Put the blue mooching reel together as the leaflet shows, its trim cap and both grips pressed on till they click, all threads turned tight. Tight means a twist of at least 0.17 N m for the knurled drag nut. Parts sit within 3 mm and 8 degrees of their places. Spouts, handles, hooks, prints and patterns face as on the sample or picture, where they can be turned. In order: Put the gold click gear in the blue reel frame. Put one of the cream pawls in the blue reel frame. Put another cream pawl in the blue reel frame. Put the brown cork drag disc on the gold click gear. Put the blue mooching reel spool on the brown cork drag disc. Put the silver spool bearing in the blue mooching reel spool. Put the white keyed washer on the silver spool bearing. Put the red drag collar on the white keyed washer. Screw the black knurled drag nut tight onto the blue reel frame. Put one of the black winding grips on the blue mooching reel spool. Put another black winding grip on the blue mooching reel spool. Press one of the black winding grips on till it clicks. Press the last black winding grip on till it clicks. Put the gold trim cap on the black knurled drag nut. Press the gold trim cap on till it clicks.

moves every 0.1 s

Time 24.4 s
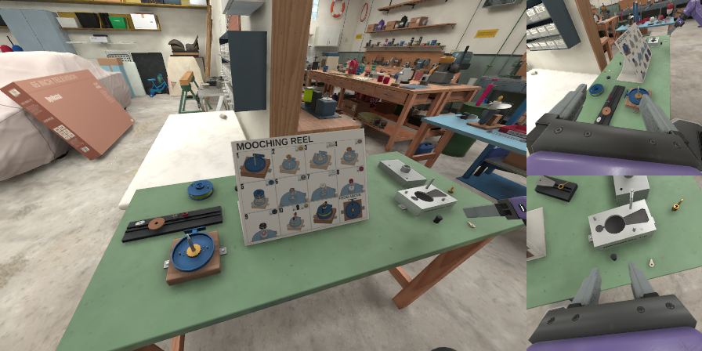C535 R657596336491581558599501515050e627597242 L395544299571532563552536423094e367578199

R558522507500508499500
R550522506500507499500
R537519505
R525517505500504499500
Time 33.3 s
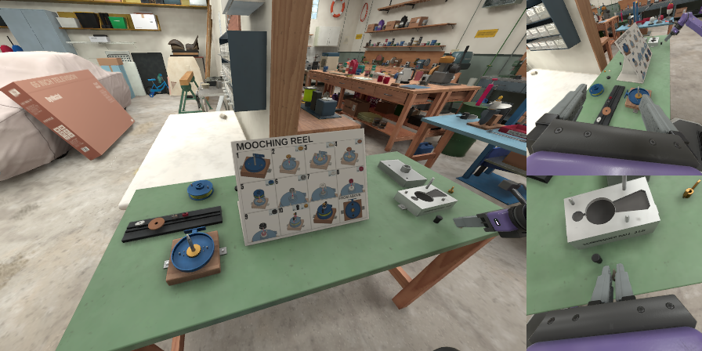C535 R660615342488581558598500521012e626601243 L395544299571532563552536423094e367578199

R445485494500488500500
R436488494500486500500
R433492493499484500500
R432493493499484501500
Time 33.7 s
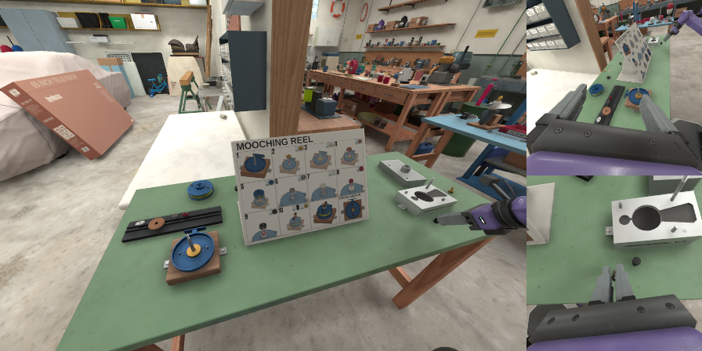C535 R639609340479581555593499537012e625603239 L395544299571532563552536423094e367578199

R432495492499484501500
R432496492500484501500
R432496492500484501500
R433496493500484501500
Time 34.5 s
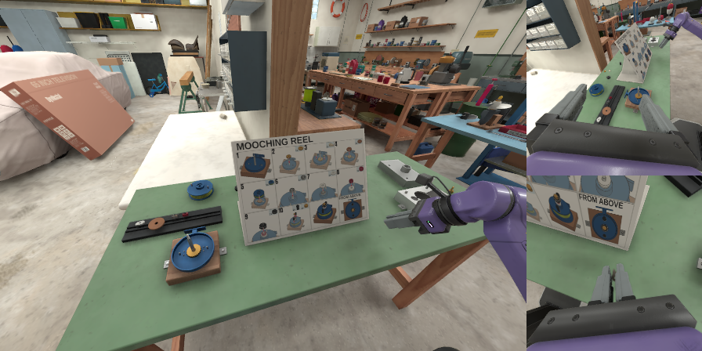C535 R592606335460581543573500568012e624606240 L395544299571532563552536423094e367578199

R432497492500484500500
R433497492500485500500
R433497492500485501500
R433496492500485501500
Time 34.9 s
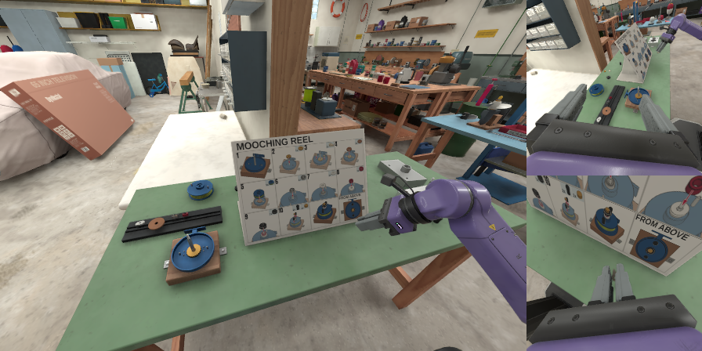C535 R568605332454581535560499580012e626603247 L395544299571532563552536423094e367578199

R433497492500484501500
R433497492500484501500
R433497492500484501500
R434497492500485501500
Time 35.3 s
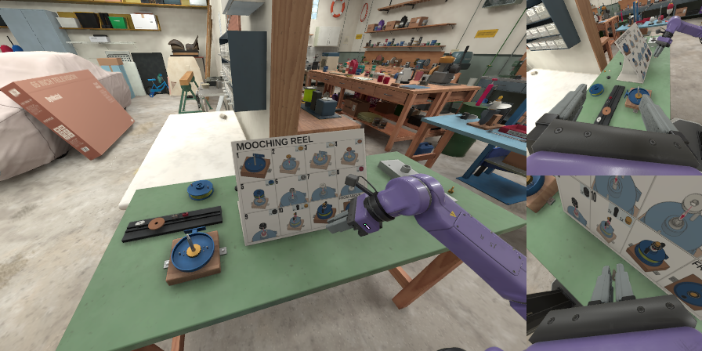C535 R545604329448581525543500590012e627592259 L395544299571532563552536423094e367578199

R434497491500485501500
R434497491500485501500
R434497492500484501500
R434497493500484501500e468432543
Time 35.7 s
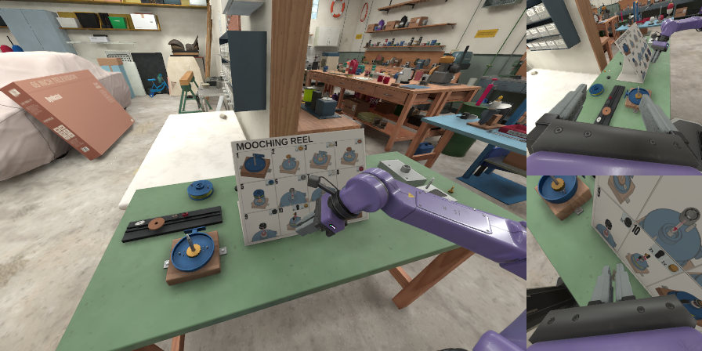C535 R522603326444582515526500597012e623568274 L395544299571532563552536423094e367578199

R433497493501485502500e460443543
R433498492500485502500
R433498491500485502500
R433498491500485501500
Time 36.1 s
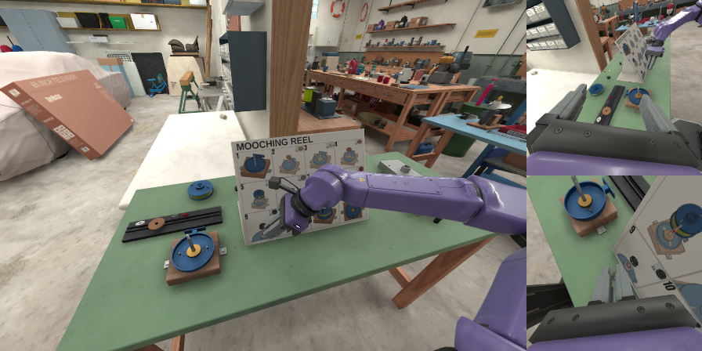C535 R502603324442582506510500599012e608550289 L395544299571532563552536423094e367578199

R433497491501485501500
R433498492500484501500
R435498492500485502500
R440499493500486502500
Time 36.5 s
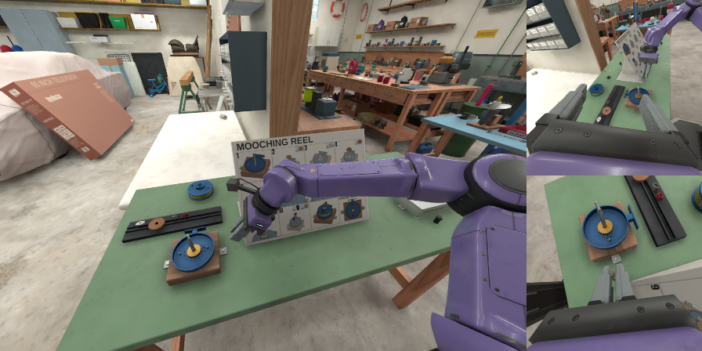C535 R477603320443582493489500599012e588544302 L395544299571532563552536423094e367578199

R447500493500488502500
R459501495500491501500
R471502497501493501500
R483503499
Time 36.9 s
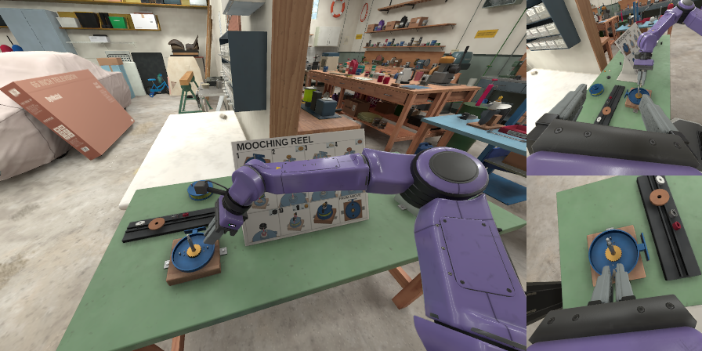C535 R461603318443581486477500597012e573545308 L395544299571532563552536423094e367578199

R492504499
hold
hold
hold
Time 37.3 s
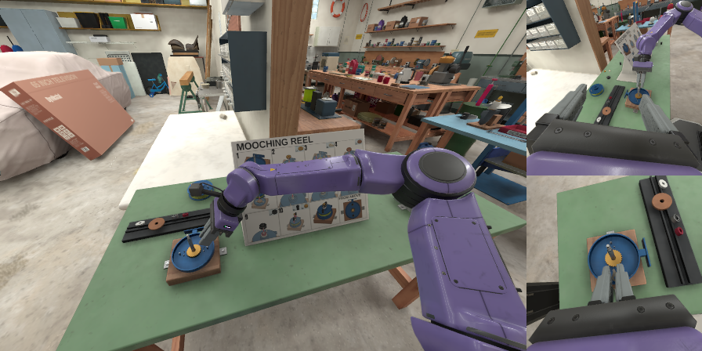C535 R459604318443581486475499597012e571545309 L395544299571532563552536423094e367578199

R497503500
R495506499499499500500
R494510499
R496512499
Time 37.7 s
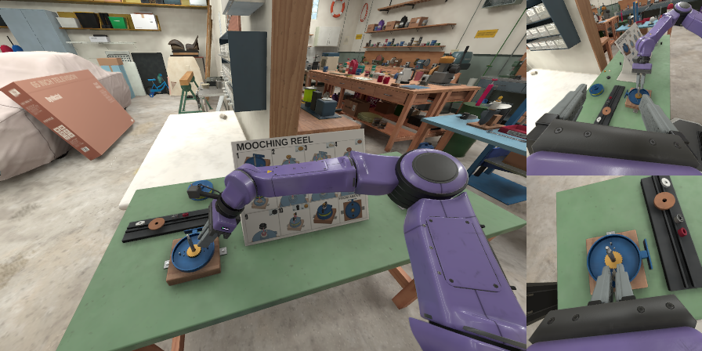C535 R458606318443581485475500597012e570546309 L395544299571532563552536423094e367578199

R498511499
R500510499
R500509500
R500509500e497499500
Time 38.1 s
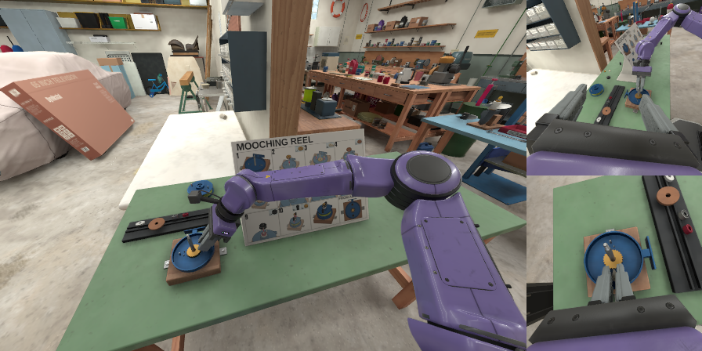C535 R457610318443581485474500597012e569548310 L395544299571532563552536423094e367578199

R500507500e497499500
R500504500
hold
hold
R500501500500500499510
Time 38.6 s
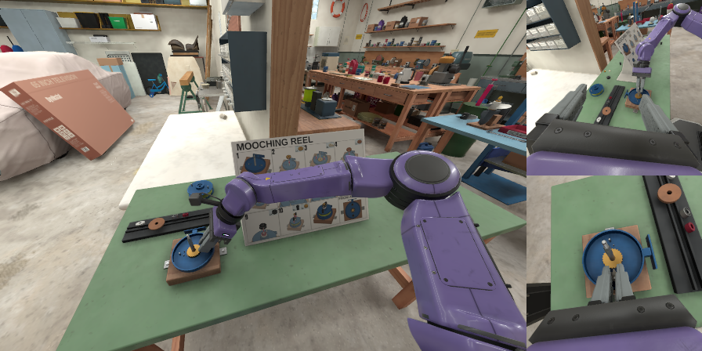C535 R457611318443581485474500597012e568547310 L395544299571532563552536423094e367578199

R500501500500500499507
hold
hold
hold
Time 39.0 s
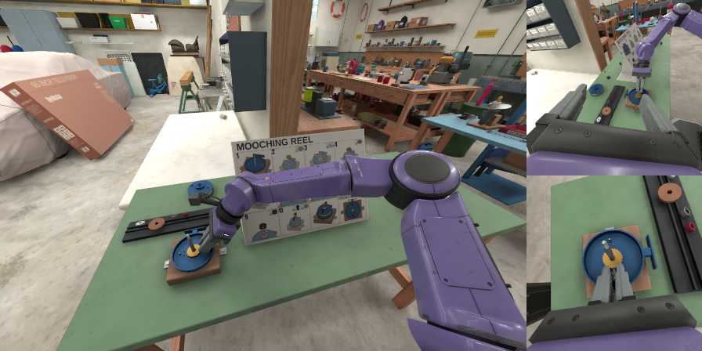C535 R457611318443581485475500597012e568547310 L395544299571532563552536423094e367578199

hold
hold
hold
R501496500 L498502500499498500500
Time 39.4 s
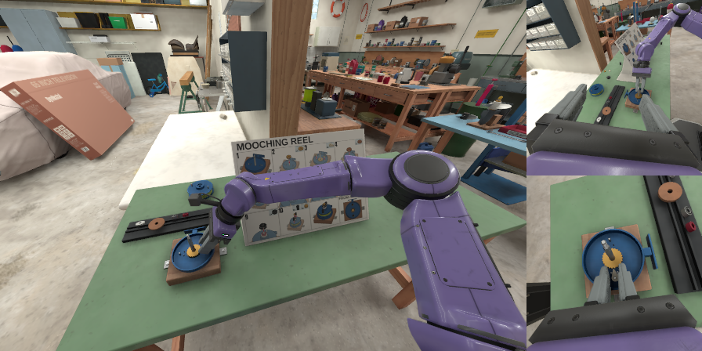C535 R457612318444581485474500597019e568547310 L395544299571532563552536423094e367578199

R503490501 L493505501498494500500
R507480500 L486511502497488500500
R512471497 L479517503495481500500
R522464489 L471523504493474500500
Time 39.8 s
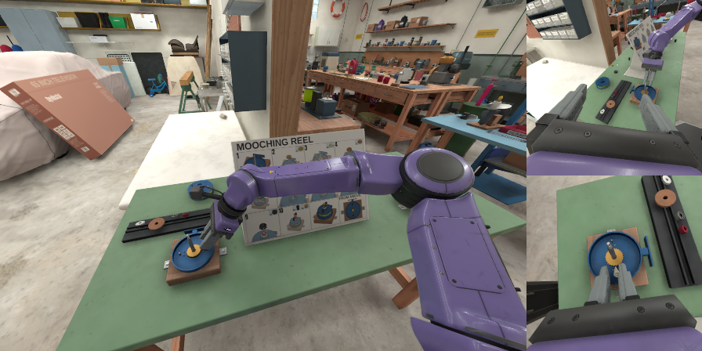C535 R459606317443581485475500597019e571545309 L390547300563535570561534428094e368581197

R532462478 L463529505490467499500
R541463468 L457533506489463498500
R545467462 L454536505489461497500
R545471461 L453536504489460496500
